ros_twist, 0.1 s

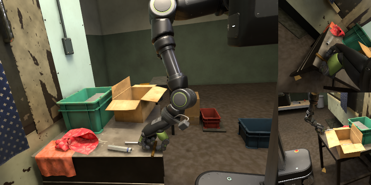R 359 32 500, 0 0 -100, 100 -2 0, 11, tips 19 32 98, 21 69 98, 6 50 71, -12 46 64, -26 44 58. Camera 248 524 861, 26 -92 -28, -96 -24 -10

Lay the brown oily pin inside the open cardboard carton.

twist: {linear: {x: 0.002, y: 0.000, z: -0.025}, angular: {x: 0.00, y: 0.00, z: 0.00}}
gripper: {position: 0.011}
thumb: {thumb_x: 0.000, thumb_y: 0.000, thumb_z: 0.000}
index: {index_x: 0.000, index_y: 0.000, index_z: 0.000}
middle: {middle_x: 0.000, middle_y: 0.000, middle_z: 0.000}
ring: {ring_x: 0.000, ring_y: 0.000, ring_z: 0.000}
little: {little_x: 0.000, little_y: 0.000, little_z: 0.000}
